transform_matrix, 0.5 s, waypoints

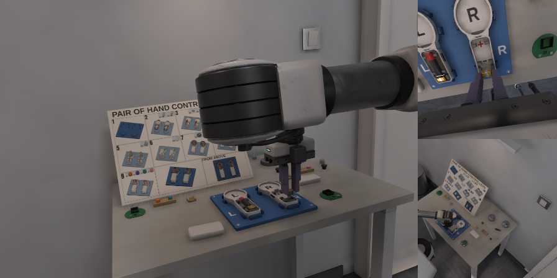R 520 125 60, 0 1 -100, 1 -100 -1, 19. Base. Camera -54 492 361, 93 -28 -23, -31 -95 -9
matrix: 1.000 0.008 0.000 0.520 0.008 -1.000 0.007 0.125 0.000 -0.007 -1.000 0.060; gripper: 0.019
base: 0.000 0.000 0.000

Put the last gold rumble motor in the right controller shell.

matrix: 1.000 -0.001 -0.013 0.521 -0.001 -1.000 0.007 0.126 -0.013 -0.007 -1.000 0.045; gripper: 0.000
